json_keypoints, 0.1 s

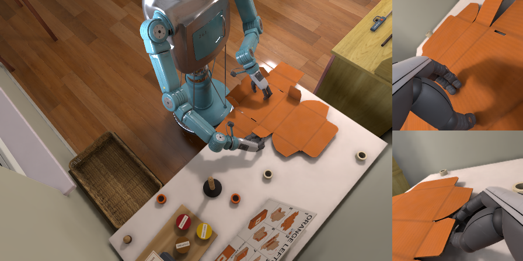R 617 -173 826, -2 85 -53, 100 3 0, 5, tips 15 37 124, 21 57 126, 4 57 125. L 459 19 817, 8 3 -100, -100 0 -8, 49, tips 15 -18 124, 21 -83 125, 4 -81 125. Base. Camera 863 -659 2021, -37 23 -90, 70 71 -11
{"right": {"points": [619.5, -274.2, 889.3, 604.6, -172.9, 825.5, 629.1, -172.2, 825.6], "thumb": [14.8, 37.1, 124.2], "index": [21.1, 56.7, 125.5], "middle": [4.1, 56.6, 125.2]}, "left": {"points": [449.7, 15.6, 937.0, 424.4, 18.5, 814.7, 493.2, 18.7, 820.0], "thumb": [15.3, -18.0, 123.8], "index": [20.9, -83.3, 124.9], "middle": [4.2, -80.5, 124.9]}, "base": [0.0, 0.0, 0.000]}

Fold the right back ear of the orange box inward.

{"right": {"points": [616.8, -260.7, 895.3, 602.6, -159.3, 831.5, 627.5, -158.9, 831.6], "thumb": [15.5, 37.6, 124.4], "index": [20.9, 56.2, 125.3], "middle": [4.1, 56.4, 124.9]}, "left": {"points": [459.6, 15.0, 927.2, 420.0, 19.9, 808.3, 492.6, 20.1, 806.3], "thumb": [15.4, -12.9, 124.4], "index": [21.0, -80.4, 125.1], "middle": [4.2, -80.3, 124.7]}}
